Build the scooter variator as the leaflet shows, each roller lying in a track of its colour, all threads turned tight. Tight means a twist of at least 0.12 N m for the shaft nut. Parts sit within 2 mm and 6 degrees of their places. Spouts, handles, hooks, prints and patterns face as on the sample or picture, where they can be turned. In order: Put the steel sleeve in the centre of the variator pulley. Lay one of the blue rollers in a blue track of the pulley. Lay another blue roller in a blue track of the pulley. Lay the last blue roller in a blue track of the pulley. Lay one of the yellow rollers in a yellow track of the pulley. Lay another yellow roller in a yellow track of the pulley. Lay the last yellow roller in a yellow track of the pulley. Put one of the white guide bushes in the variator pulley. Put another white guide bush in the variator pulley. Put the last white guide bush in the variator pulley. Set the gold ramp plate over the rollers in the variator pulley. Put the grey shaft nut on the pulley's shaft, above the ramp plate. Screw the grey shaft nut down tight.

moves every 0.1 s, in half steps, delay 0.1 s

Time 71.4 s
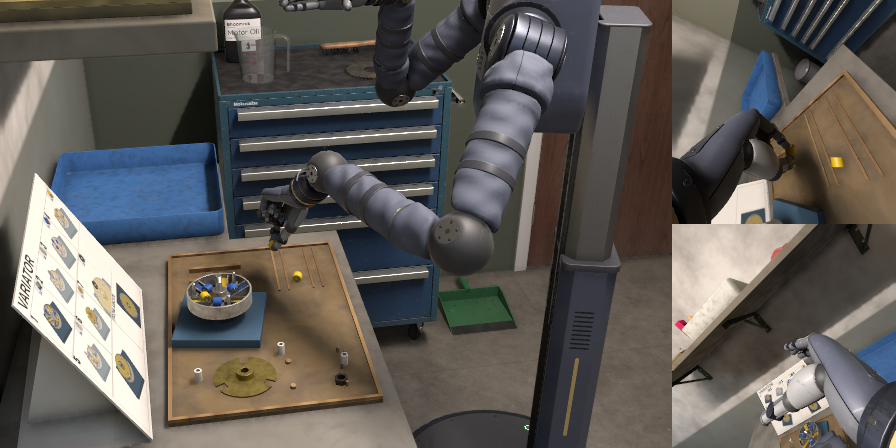C528 R491586626468511406406481530096t515488623i521606624m504606625r487607622l472604602e533654707 L470693598462592489539505408002t515467624i516443625m507456564r490459557l479460552e545651518

L470484457511452486500
L472486458511452486500
L472486458513452488500
L472488458514452491500
L472488456514452491500
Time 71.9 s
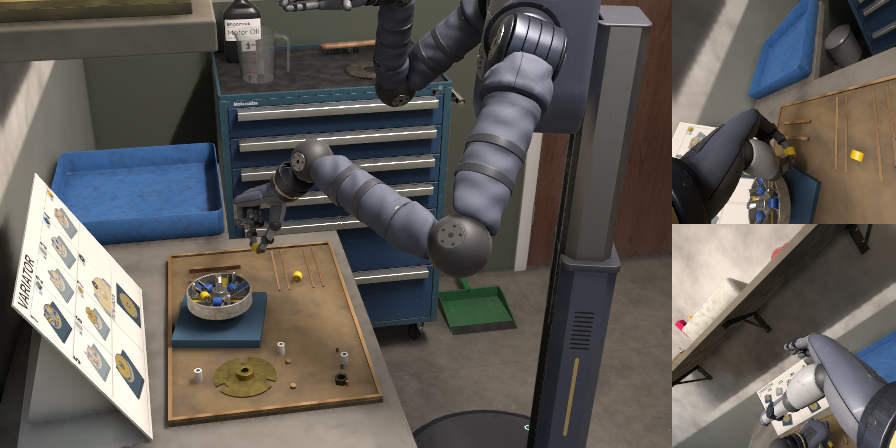C528 R491586626468511406406481530096t515488623i521606624m504606625r487607622l472604602e533654707 L463688586481597487576506435003t515467624i516443625m507455562r490458556l478459551e545653520

L472486456514452491500
L470486455516454493500
L471488453515456495500
L471490451515458497500
L473492452513464498500
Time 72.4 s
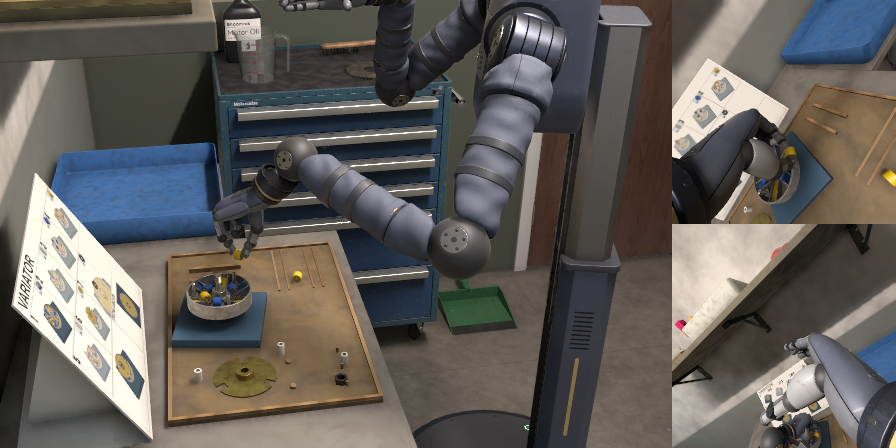C528 R491586626468511406406481530096t515488623i521606624m504606625r487607622l472604602e533654707 L455685574494600496597505476003t515467624i516443625m507455562r490458556l478459551e545655523

L476496456510472500500
L482506468506480499500
L489516483502490500500
L495518493t502489497i501510497r500499499
L500514498
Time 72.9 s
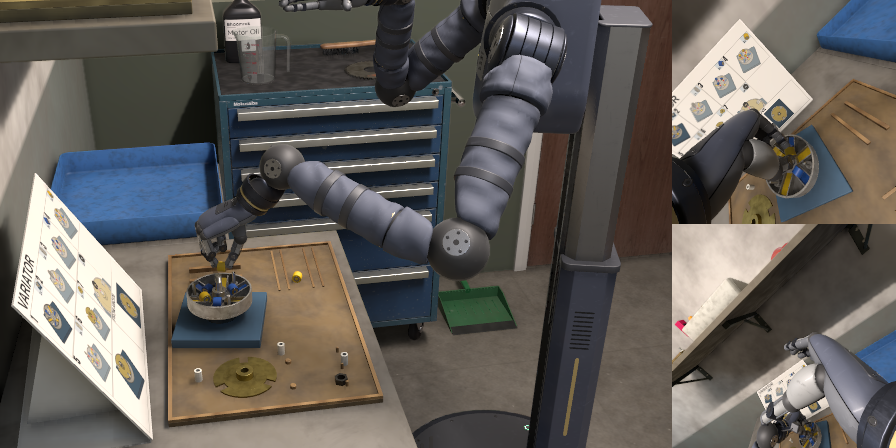C528 R491586626468511406406481530096t515488623i521606624m504606625r487607622l472604602e533654707 L450686564495600503600505500003t515467624i516443625m507455562r490458556l478459551e546656524

L502506500500500500500
L500502502
hold
hold
hold
hold
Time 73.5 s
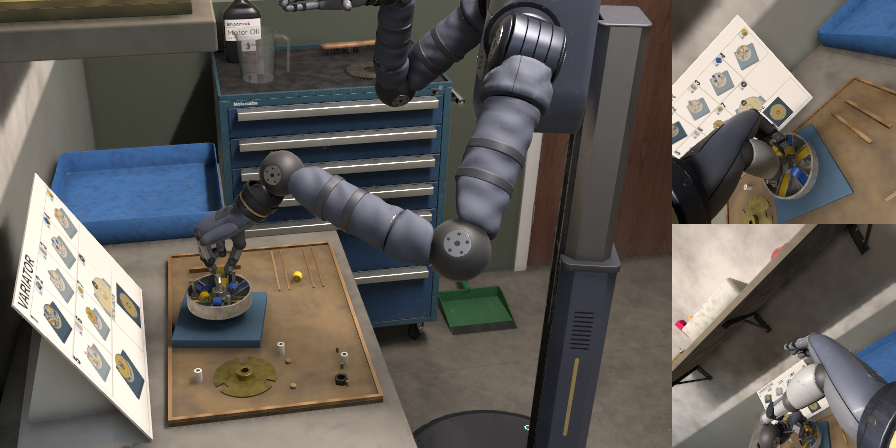C528 R491586626468511406406481530096t515488623i521606624m504606625r487607622l472604602e533654707 L449688564494600503600506500002t516466624i516442625m507455562r490457556l478459551e546657525

L500502500
L500506500
L500510502
L500512502
L500512500
L500510500
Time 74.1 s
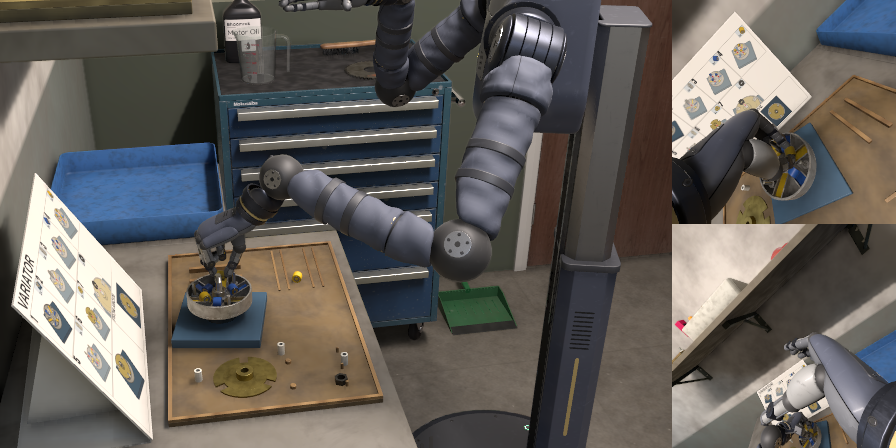C528 R491586626468511406406481530096t515488623i521606624m504606625r487607622l472604602e533654707 L449690564494600503600506500002t516466624i516442625m507455562r490457556l478459551e546657525

L500510500
L500512500
L500510500
L502508500
L500506502
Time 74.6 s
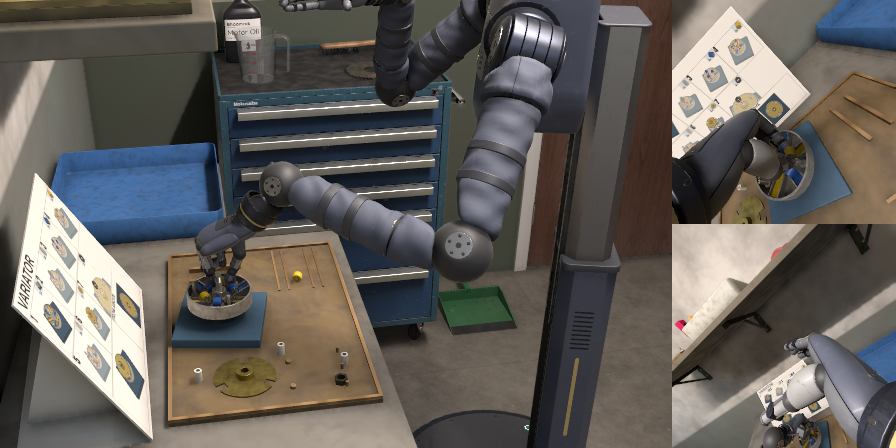C528 R491586626468511406406481530096t515488623i521606624m504606625r487607622l472604602e533654707 L449693564494600503600506500002t516466624i516442625m507455562r490457556l478459551e547658526

hold
L496500501
L496500499
L496502499
L500504500
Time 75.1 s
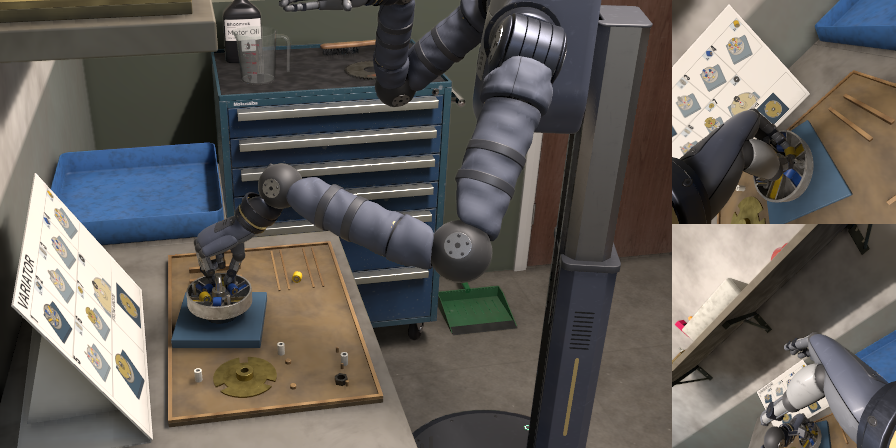C528 R491586626468511406406481530096t515488623i521606624m504606625r487607622l472604602e533654707 L449693564495600503600505500003t516466624i516442625m507455562r490457556l478459551e547658526

L502504500
hold
hold
hold
Lt500494498i501507498
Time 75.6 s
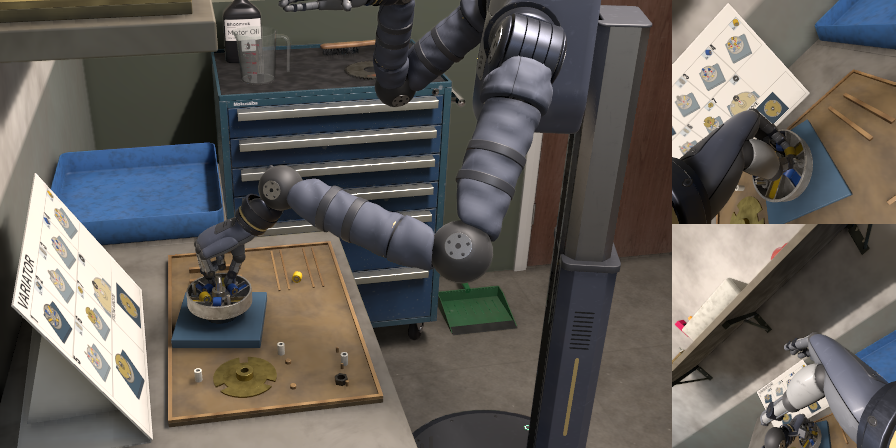C528 R491586626468511406406481530096t515488623i521606624m504606625r487607622l472604602e533654707 L449694564494600503600506500003t516467624i516442625m507455562r490457556l478459551e547658526

Lt500499500i500501500
Lt500501500i500499500
Lt500503500i500498500
Lt500502500
hold
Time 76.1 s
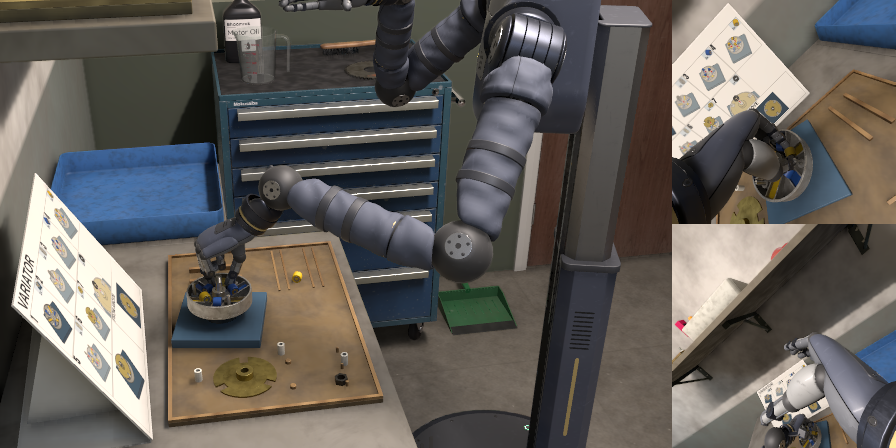C528 R491586626468511406406481530096t515488623i521606624m504606625r487607622l472604602e533654707 L449694564494600503600506500006t515469624i516440626m507455562r490457556l478459551e547658526

hold
L500496500
L500488500
L500476500i499499500m500500501r500500501
L504468503500504500500t500499500i499498500m500501505r500501504l500501503
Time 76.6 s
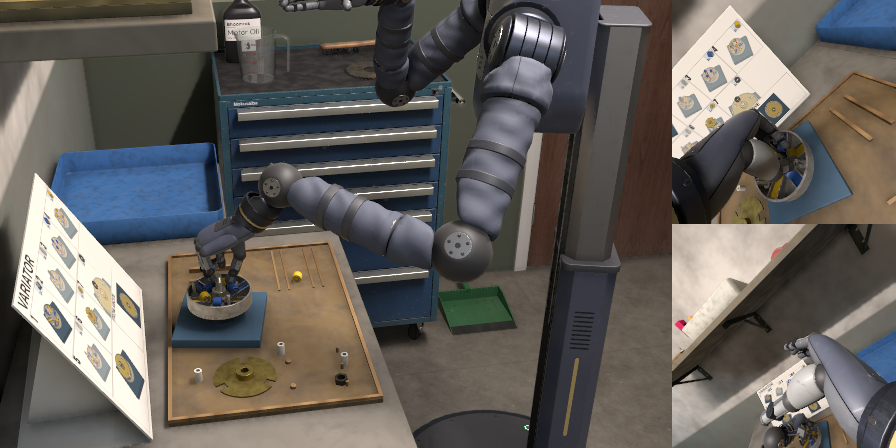C528 R491586626468511406406481530096t515488623i521606624m504606625r487607622l472604602e533654707 L449692564494600503600506500007t515470624i516440626m507455562r490457556l478459551e547658526

L511462508496512499500m500501504r500501503
L519464516492522500500m499501507r500502506l501502506
L529480528489534502500r500501504l501501503
L534496535489542502500
L536504536487548503500m500500502r500500502l500500502
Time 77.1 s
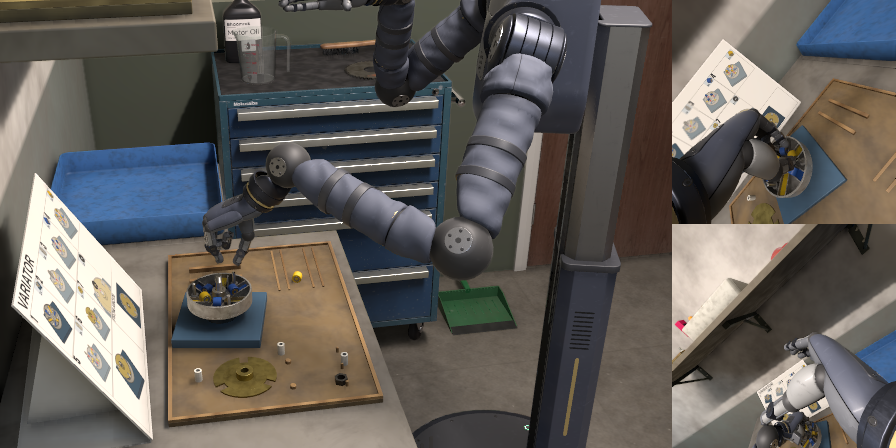C528 R491586626468511406406481530096t515488623i521606624m504606625r487607622l472604602e533654707 L454685569494600498598506479006t515469624i515438626m506456570r490459562l479461556e546655522

L534510531487550503500m500500502r500500502l500501502
L533514529487550505500m500500502r500500502l500500502
L533514529488550508500m500500502r500500502l501500502
L533512529488550510500m500500502
L531514527490550510500
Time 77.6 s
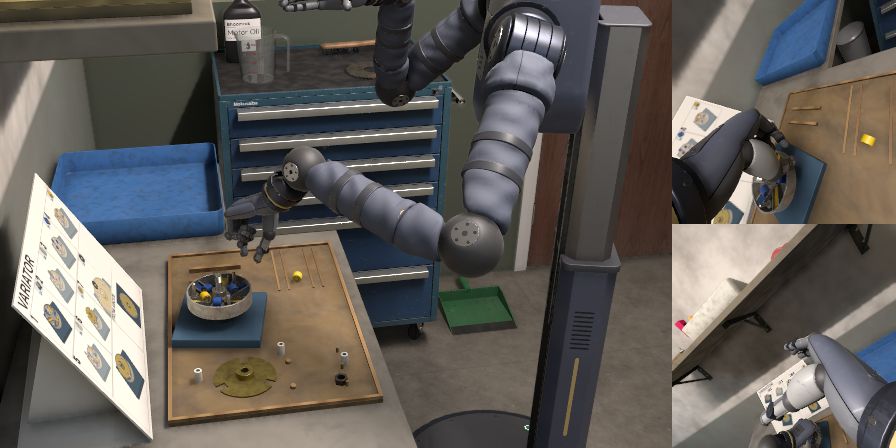C528 R491586626468511406406481530096t515488623i521606624m504606625r487607622l472604602e533654707 L463688577485598490577505436006t515469624i515438626m506457573r490459565l479461559e548650516

L531514527492552511500
L532514525492552511500
L532514525493550513500
L532514525495550513500
L534514525495550513500
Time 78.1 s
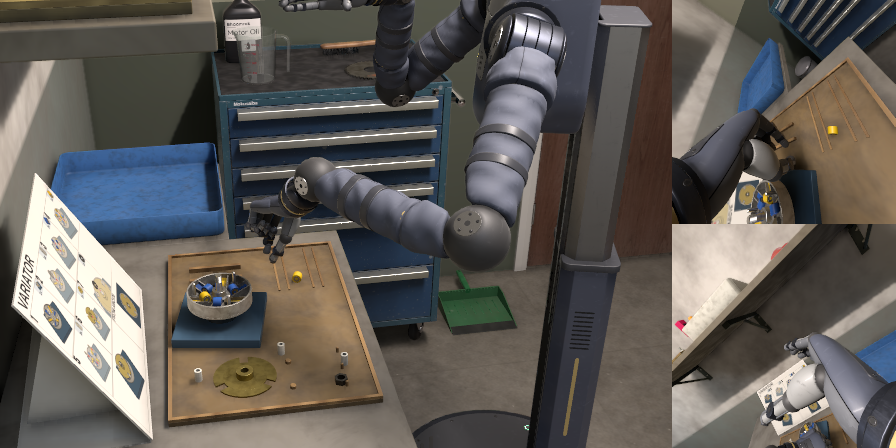C528 R491586626468511406406481530096t515488623i521606624m504606625r487607622l472604602e533654707 L471692584469595493537505407006t515469624i515438626m506457574r490459566l479461559e549644510

L533516527495548513500
L531520527497546514500
L530524524500542512500
L527526520500534510500
L521526517500526508500
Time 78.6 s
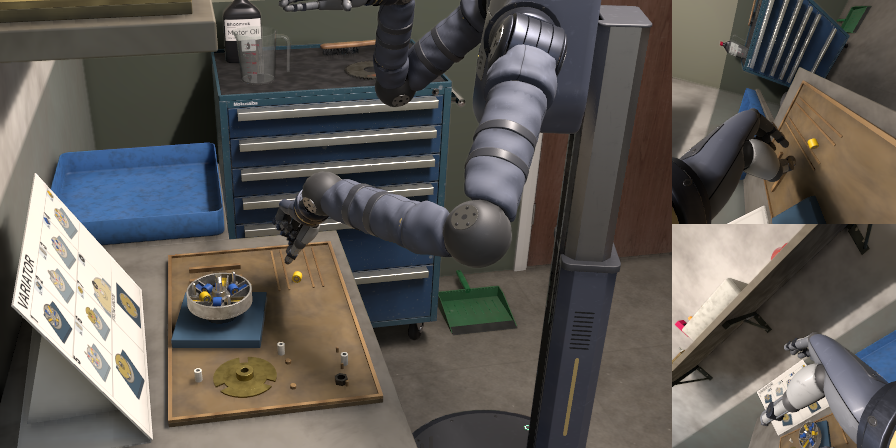C528 R491586626468511406406481530096t515488623i521606624m504606625r487607622l472604602e533654707 L479697592457590506495505400006t515469624i515438626m506457574r490459566l479461559e549641508

L513526509501516504500
L504524503
L502516502
L500508500
hold
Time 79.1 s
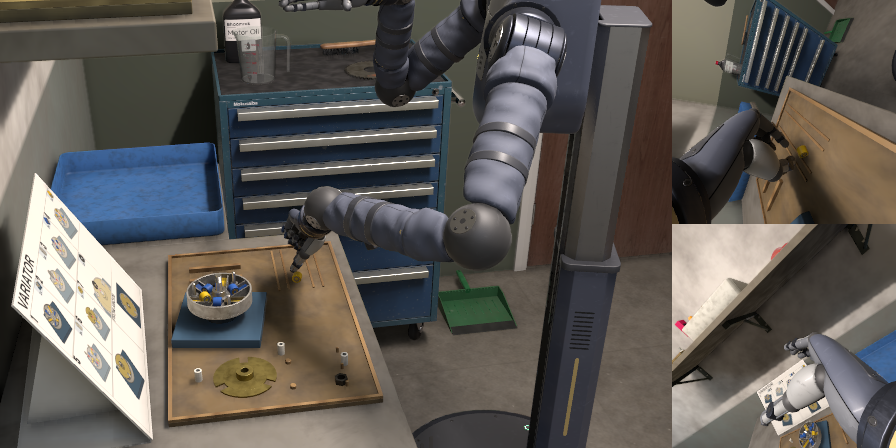C528 R491586626468511406406481530096t515488623i521606624m504606625r487607622l472604602e533654707 L481702594456589511485505401006t515469624i515438626m506457574r490459566l479461559e549643510

hold
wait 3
L504506501t500504500i500496499
L506512499
L506520499500498500500
L502526500
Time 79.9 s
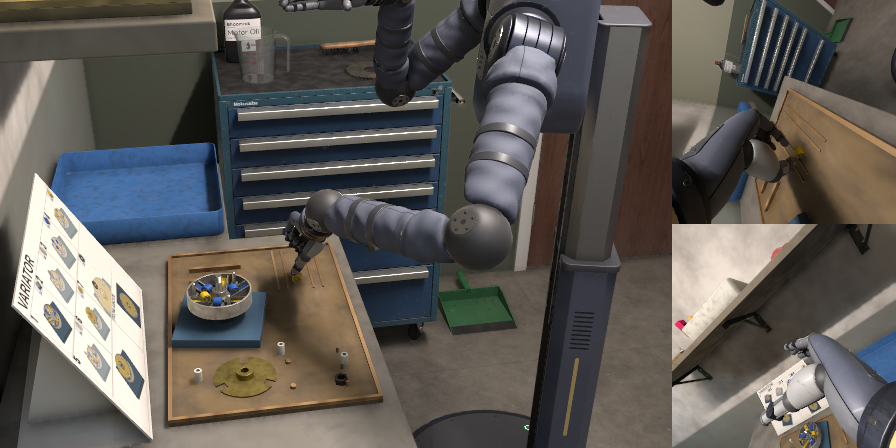C528 R491586626468511406406481530096t515488623i521606624m504606625r487607622l472604602e533654707 L482704594456589511485505401010t515471624i515435625m506457574r490459566l479461559e550643510

L500520500
L500510500
hold
L502502500
hold
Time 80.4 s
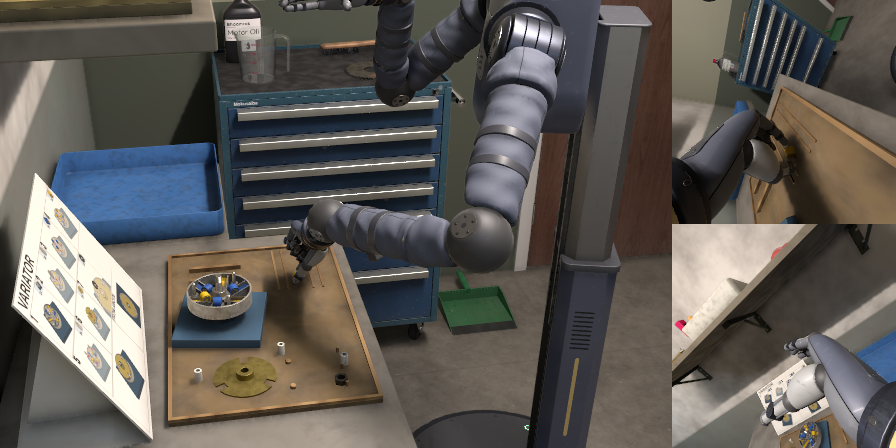C528 R491586626468511406406481530096t515488623i521606624m504606625r487607622l472604602e533654707 L482708594456589511486505401012t515472624i515434625m506457574r490459566l479461559e551645511

L500500500
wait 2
Lt500496500i500503500
hold
Lt500496500
Lt500497500i500503500
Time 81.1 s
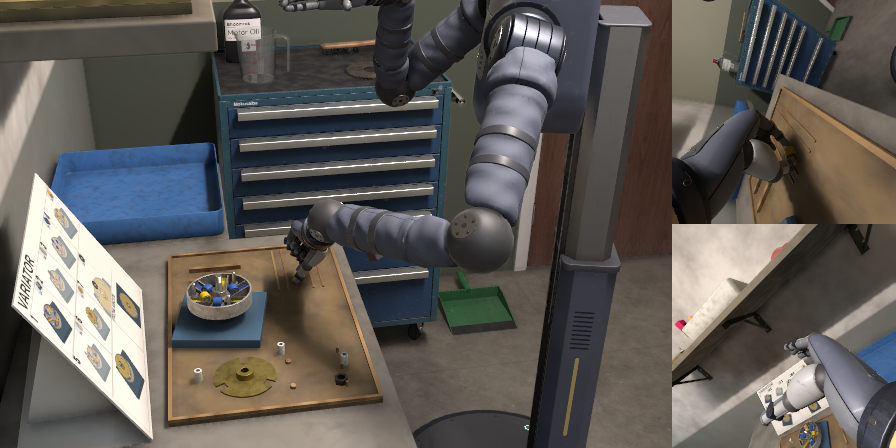C528 R491586626468511406406481530096t515488623i521606624m504606625r487607622l472604602e533654707 L482708594456589511486505401008t515470624i515436625m506457574r490459566l479461559e551645511

Lt500497500
Lt499497500i500503500
Lt499497500i500503500
Lt499496500i500504500
Lt500498499i500502499
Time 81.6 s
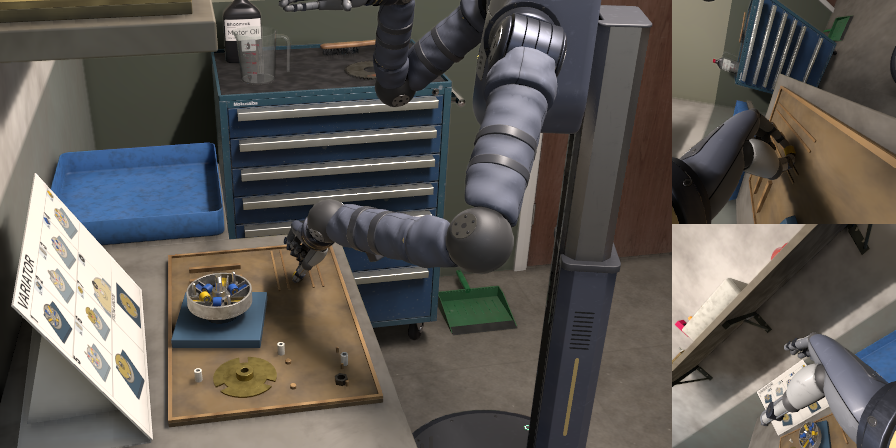C528 R491586626468511406406481530096t515488623i521606624m504606625r487607622l472604602e533654707 L482708594456589511486505401003t515466624i516439625m506457574r490459566l479461559e551645511

Lt501494498i501505498m500500498r500500499l500500499
Lt502490496i502509496m500500497r500500497l500500497
Lt502490497m500500497l501500497
L500498500i501509497m500500497r500500497
L502496500t501490497m500500497r500500497l501499497
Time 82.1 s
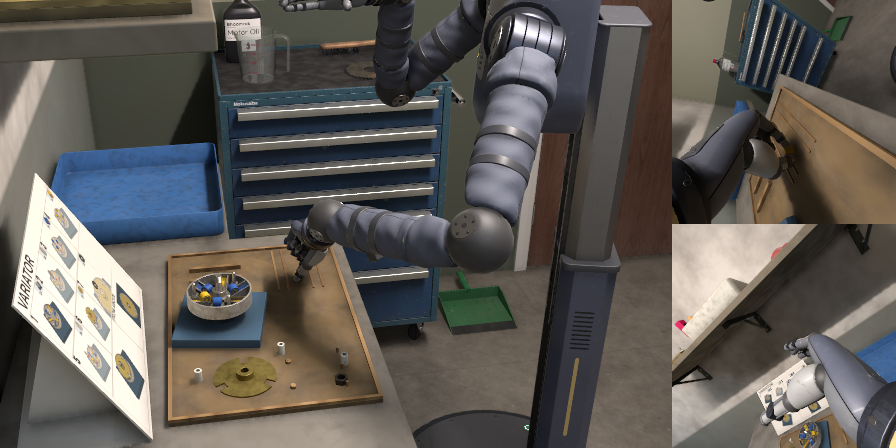C528 R491586626468511406406481530096t515488623i521606624m504606625r487607622l472604602e533654707 L482708593456589511486505401001t515465624i516440624m506456571r490459563l479461557e551645511

L502486500m500500497
L500474500m500500497r500500497l500500498
L496458497500502498500m500500497r500499497l500500498
L490442488499506494500
L477438471497512487500m500500497r500499498l500499498
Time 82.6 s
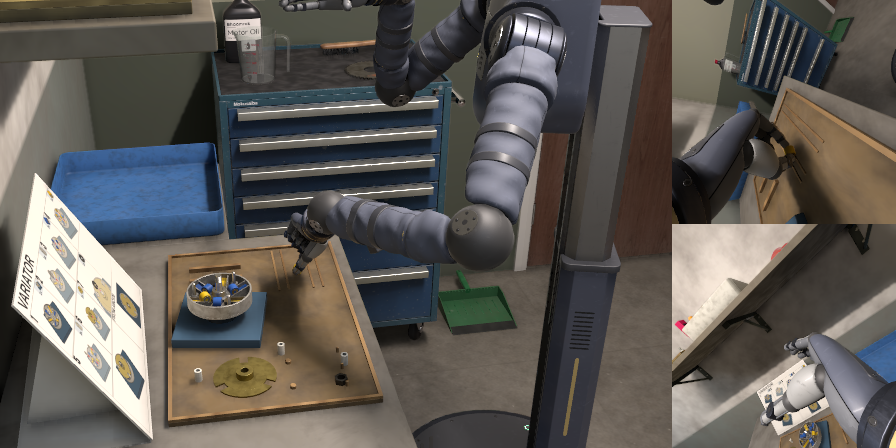C528 R491586626468511406406481530096t515488623i521606624m504606625r487607622l472604602e533654707 L482703593456589511486505401001t515465624i516440624m506456567r490459559l479461553e550642509

L461446451494516478500
L450456437495520474500m500499497r499499498l500499499
L444466432493524472500
L443474429492524470500
L443478429489524471500
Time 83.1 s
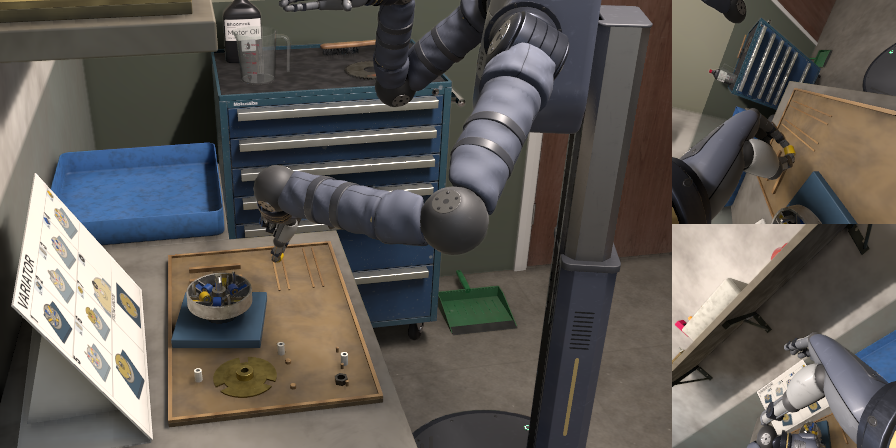C528 R491586626468511406406481530096t515488623i521606624m504606625r487607622l472604602e533654707 L472689580476596512470505405002t515465624i516440624m506455563r490458556l478459551e539636510

L444480432489522473500
L448482434489520475500
L453488439487518481500
L458496447489514485500
L471506460492508490500
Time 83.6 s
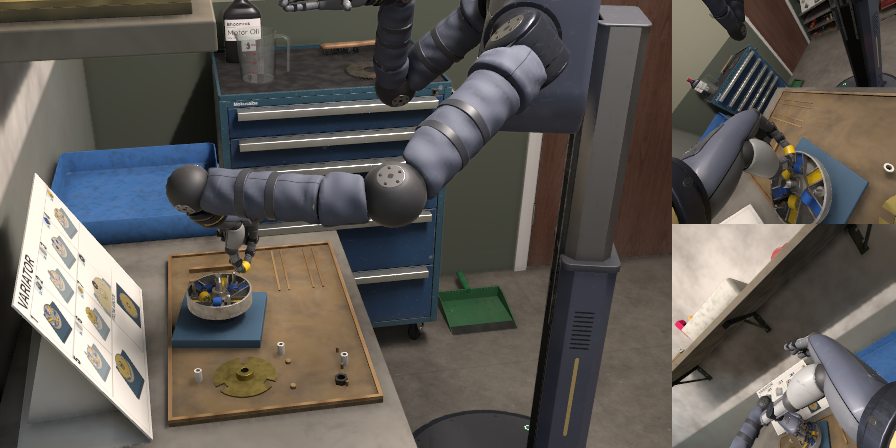C528 R491586626468511406407481530096t515488623i521606624m504606625r487607622l472604602e533654707 L458684561501600507453506412002t515465624i516440624m506455563r490458556l478459551e519631523

L486518479
L496522491
L499514496
L500508500498500500500
hold
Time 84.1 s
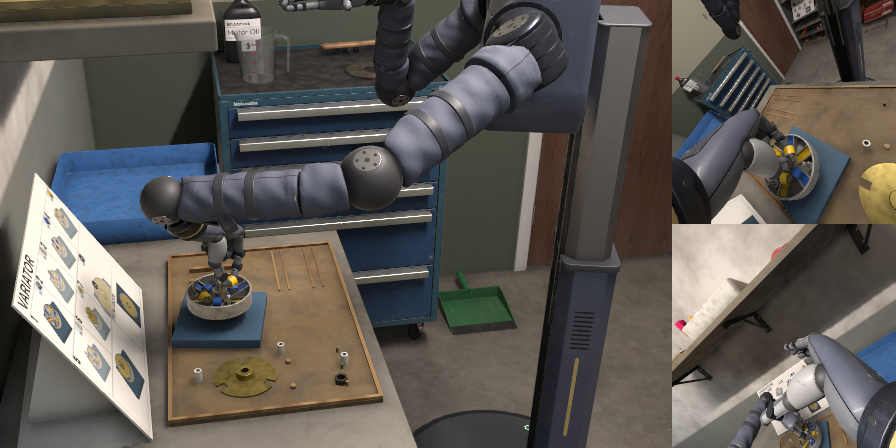C528 R491586626468511406406481530096t515488623i521606624m504606625r487607622l472604602e533654707 L454687555506600503450506414002t515465624i516440624m506455563r490458556l478459551e512629530

hold
hold
L500500498
hold
hold
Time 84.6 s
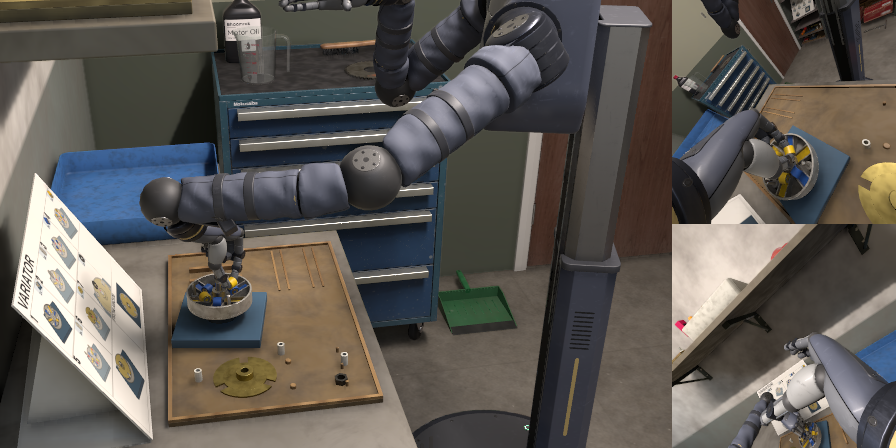C528 R491586626468511406406481530096t515488623i521606624m504606625r487607622l472604602e533654707 L454688555506600503450505414002t515465624i516440624m506455563r490458556l478459551e512629530

hold
L500502500
L500506498
L501510496
L501510494
L501510496
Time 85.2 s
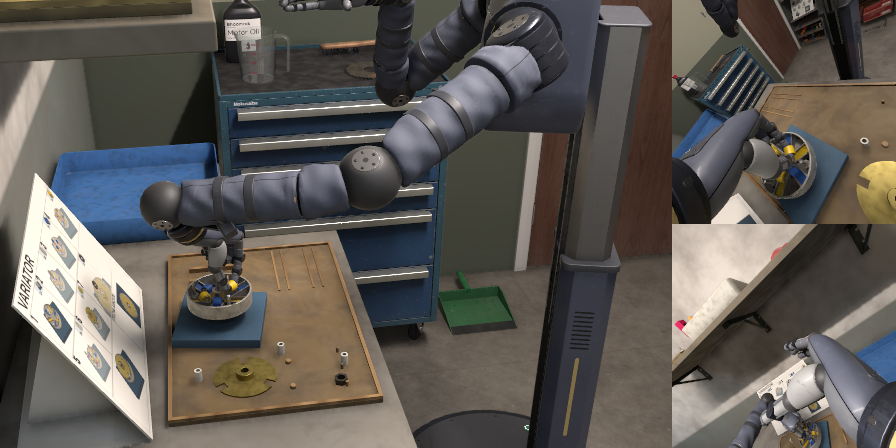C528 R491586626468511406406481530096t515488623i521606624m504606625r487607622l472604602e533654707 L454689555506600503450505414002t515465624i516440624m506455563r490458556l478459551e512630531

L500510498
L502512500
L502512500
L500510500
L500508500
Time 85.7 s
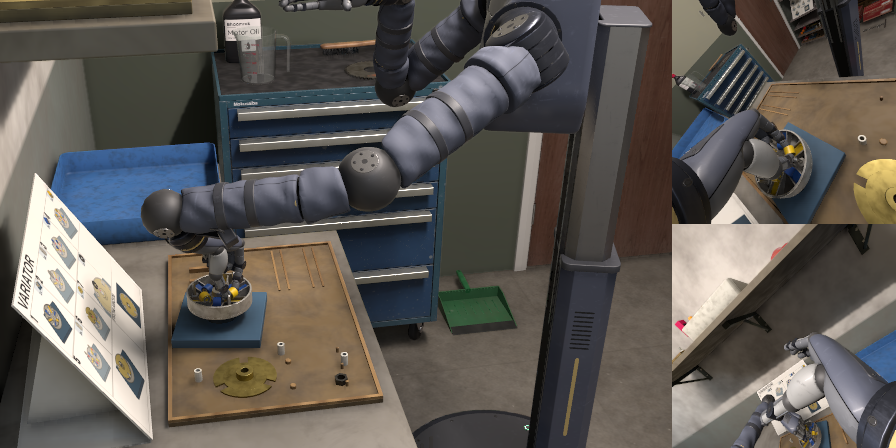C528 R491586626468511406406481530096t515488623i521606624m504606625r487607622l472604602e533654707 L455692554506600503450505414002t515465624i516440624m506455563r490458556l478459551e512631532

L500504502
L501502504
L503502505
L504502503
L502502502
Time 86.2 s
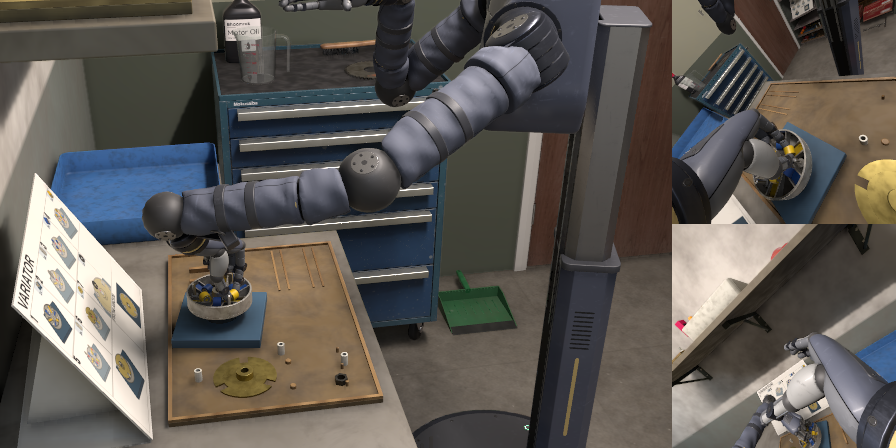C528 R491586626468511406406481530096t515488623i521606624m504606625r487607622l472604602e533654707 L455693555506600503450505414002t515465624i516440624m506455563r490458556l478459551e512631532

L500502500
L498504498
hold
hold
hold
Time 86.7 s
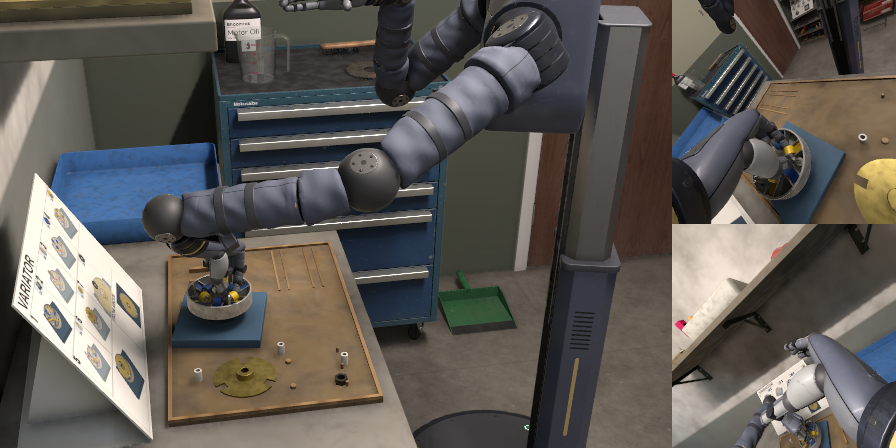C528 R491586626468511406406481530096t515488623i521606624m504606625r487607622l472604602e533654707 L455694555506600503450505414002t515465624i516440624m506455563r490458556l478459551e512631533

Lt502491497i501507498r500499500l500499500
Lt501496499i501503499
Lt500501500i500499500r500501500l500501500
L500498502r500501500l500501500
L500494502
L500482500
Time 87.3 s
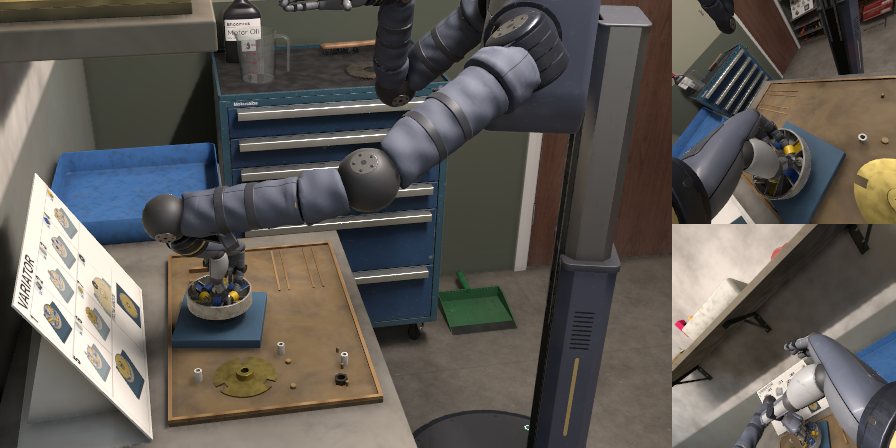C528 R491586626468511406406481530096t515488623i521606624m504606625r487607622l472604602e533654707 L455694554506600503450505414004t515466624i516439625m506455563r490458556l478459551e512631533

L500470498
L500462490501494504500i500501500
L497460477502486509500
L494476460505476513500t500499500
L490498447508468520500i500502499
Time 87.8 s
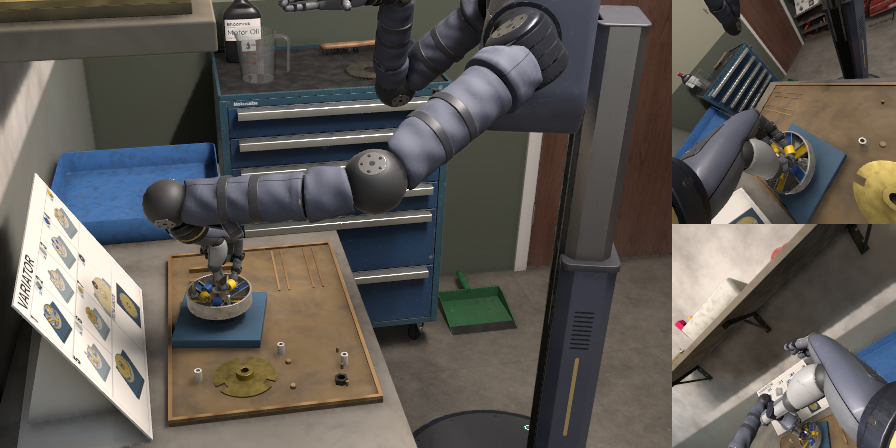C528 R491586626468511406406481530096t515488623i521606624m504606625r487607622l472604602e533654707 L454686552502600503454504411004t515466624i516438625m506455563r490458556l478459551e515630527

L489512443507462524500e559502441
L490518447505458526500
L492520451503456527500
L491520453501456527500t500498499
L491520453498456528500
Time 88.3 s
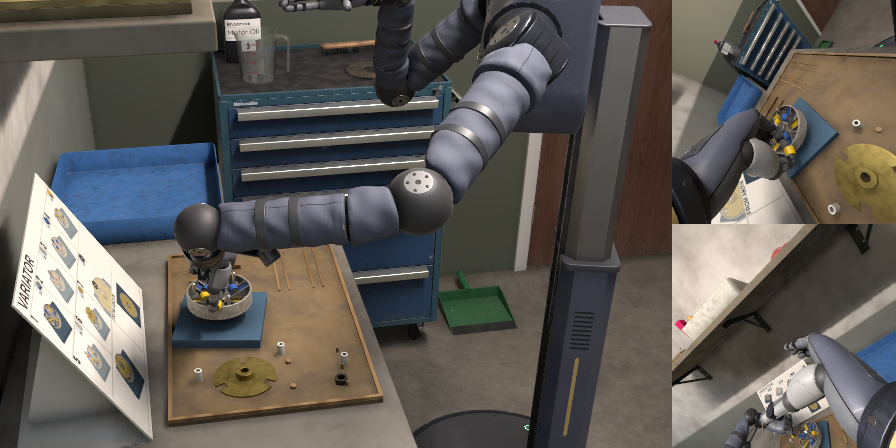C528 R491586626468511406406481530096t515488623i521606624m504606625r487607622l472604602e533654707 L450689538479598505488502401004t515466624i516439624m506455563r490458556l478459551e531631512

L491522453496456528500
L491524455495460525500
L490524457493464523500t500498500
L490526461492468519500
L491528465493474515500
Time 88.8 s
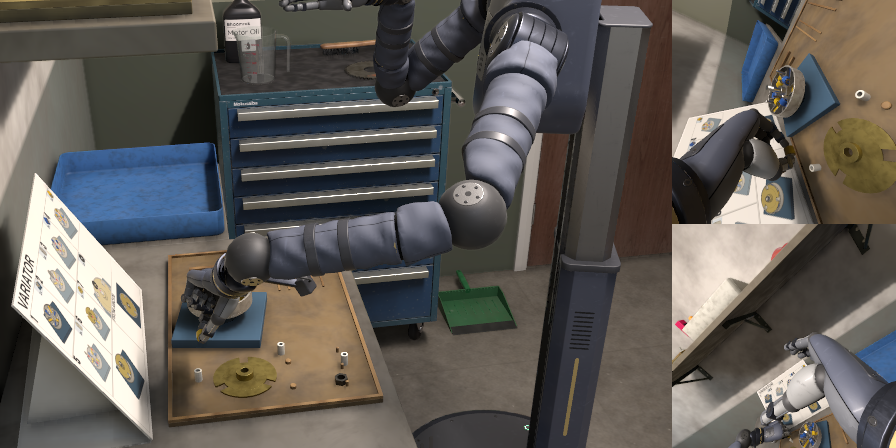C528 R491586626468511406406481530096t515488623i521606624m504606625r487607622l472604602e533654707 L447695525457590489527501404004t515466624i516439624m506455563r490458556l478459551e547631503

L492530478496484509500
L496528489i500502500
L498520498500498502500t500498499
L500512498
hold
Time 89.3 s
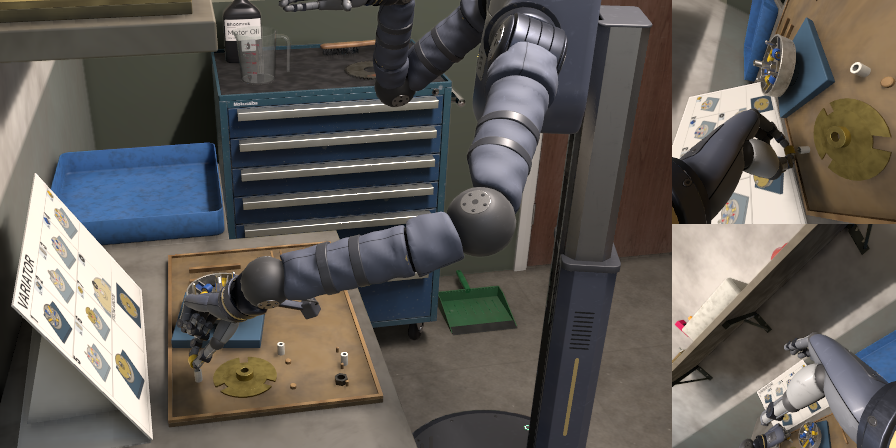C528 R491586626468511406406481530096t515488623i521606624m504606625r487607622l472604602e533654707 L445702519453586480540500408003t515466624i516439625m506455563r490458556l478459551e549634504

hold
hold
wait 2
Lt500499500m500501512r500502509l501502508
Lt501495499i501505499m500501510r500501508l501501507
Lt501491497i501509497m500500504r500500503l501500502
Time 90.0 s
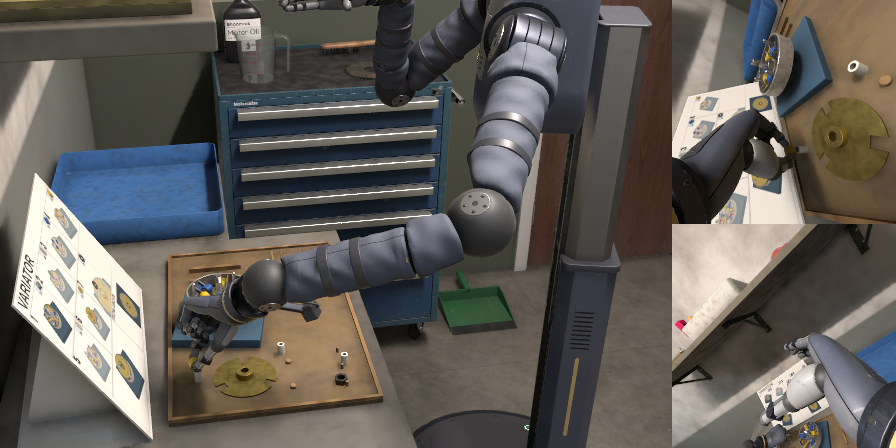C528 R491586626468511406406481530096t515488623i521606624m504606625r487607622l472604602e533654707 L445702519453586480540500408003t515466624i516439625m507457569r490460561l478461556e549634504

Lm500500497r500500497
Lt501491497i502509497r500500497
L500496502m500500497r500500497l501499498
L500490502i501508498m500500497r500499497l501499498
L500478500m500500497l500499498
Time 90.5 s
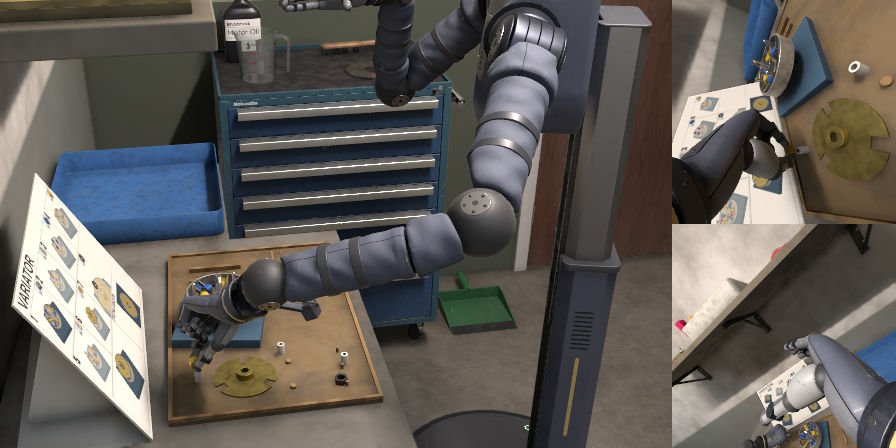C528 R491586626468511406406481530096t515488623i521606624m504606625r487607622l472604602e533654707 L445702519453586480540500408001t515465623i516440625m507456567r490459560l479460554e549634504

L502464500500504498500
L503450505501510494500i501509497m500500497r500499498l500500498
L503446515504520489500e485476495
L507452528507530483500e471482502
L508462540509536477500m500499499r500499499l500499499
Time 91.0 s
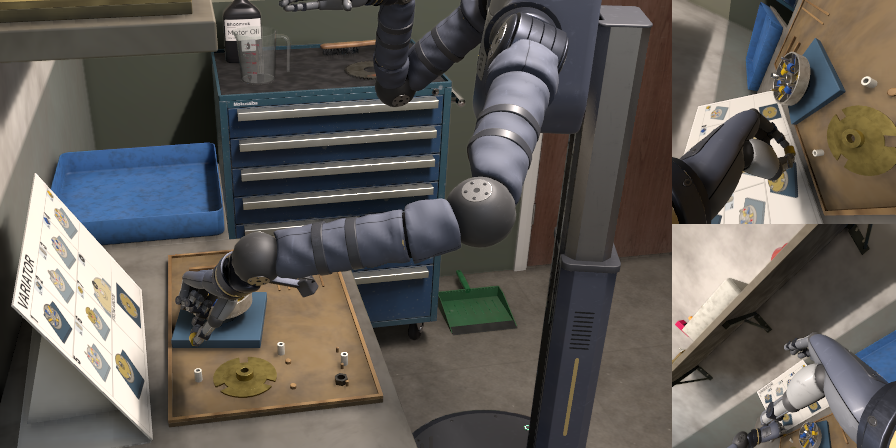C528 R491586626468511406406481530096t515488623i521606624m504606625r487607622l472604602e533654707 L446690521456589487529500404001t515465623i516440625m507456563r490458557l478459551e548629502

L508474549507540475500
L510482549505542475500
L510488551502544472500
L510490553500544471500
L510492553499544473500
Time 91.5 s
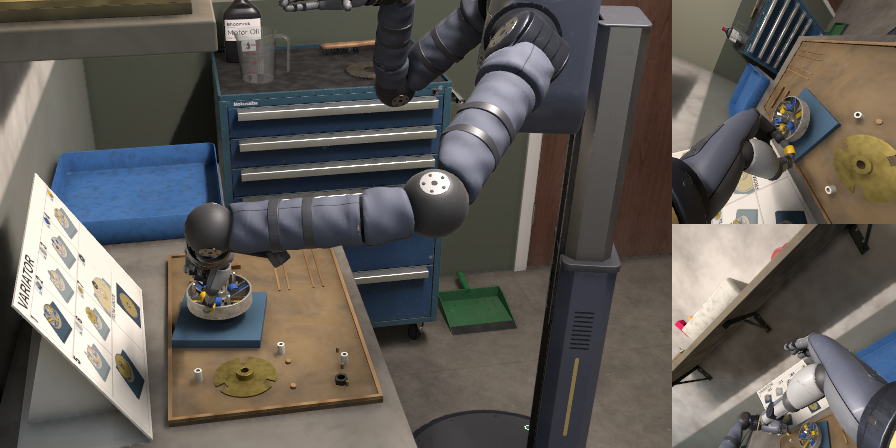C528 R491586626468511406407481530096t515488623i521606624m504606625r487607622l472604602e533654707 L449685535477597504490502400002t515465623i516440625m507455563r490457556l478458551e534629509

L512492553497542473500
L511492555495538474500
L511496555494534478500
L512502549493528484500
L510508541494520489500
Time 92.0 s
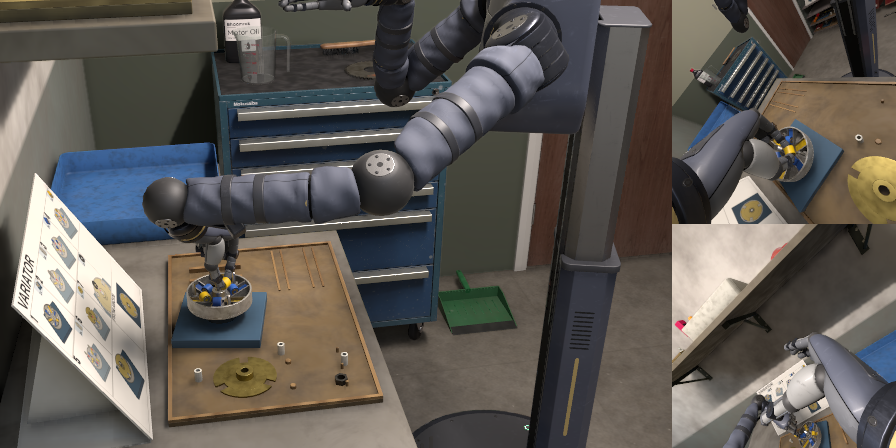C528 R491586626468511406406481530096t515488623i521606624m504606625r487607622l472604602e533654707 L453684550501600505456505410002t515465623i516440625m507455563r490457556l478458551e516629524

L507516524497510493500
L504522511
L502516502
L500508500500500500500
hold
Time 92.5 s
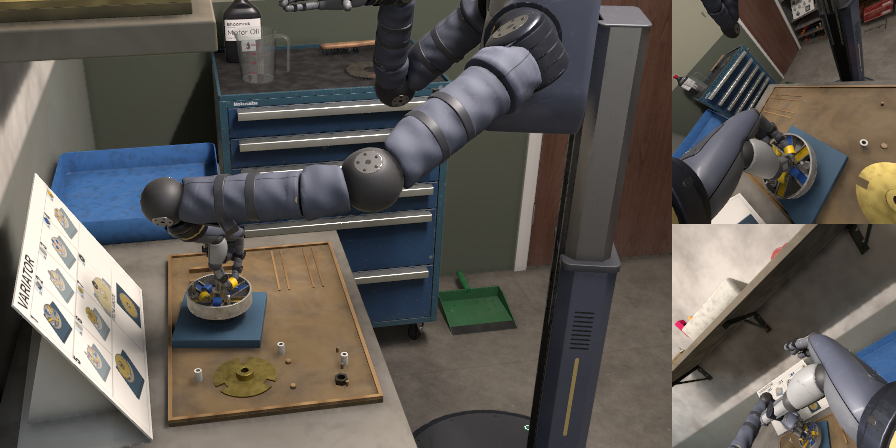C528 R491586626468511406406481530096t515488623i521606624m504606625r487607622l472604602e533654707 L455688554506600502450505413002t515465623i516440625m507455563r490457556l478458551e513630530

hold
hold
L500500500
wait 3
L500502500
L500506500
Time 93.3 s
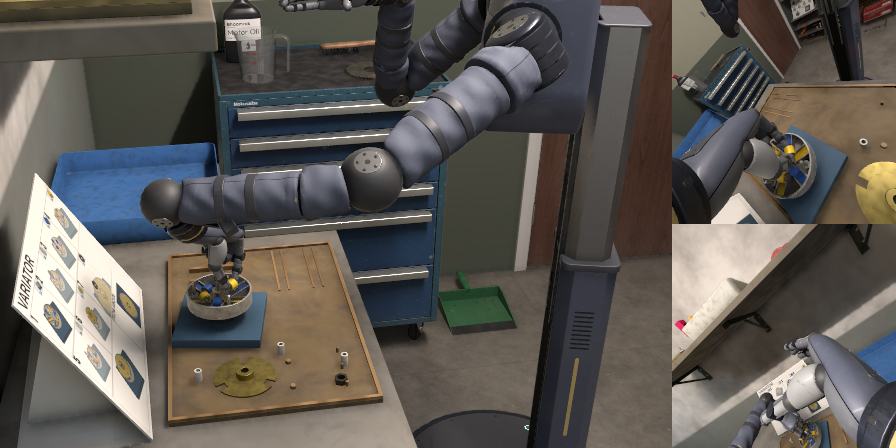C528 R491586626468511406406481530096t515488623i521606624m504606625r487607622l472604602e533654707 L455688554506600502450505413002t515465623i516440625m507455563r490457556l478458551e512630530

L500508500
L500510498500498500500
L500512498
L500512500
L500510500
